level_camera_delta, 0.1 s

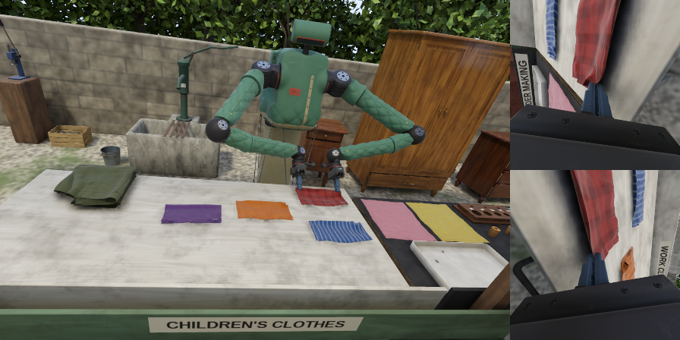R 336 739 1185, 7 65 -76, 6 -76 -64, 2. L 555 739 1204, 7 64 -76, -6 77 64, 2. Base. Camera 1565, 6 48 87, 99 -12 0

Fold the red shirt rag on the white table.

R500499500500500499518 L500500500500500499518 B500500500
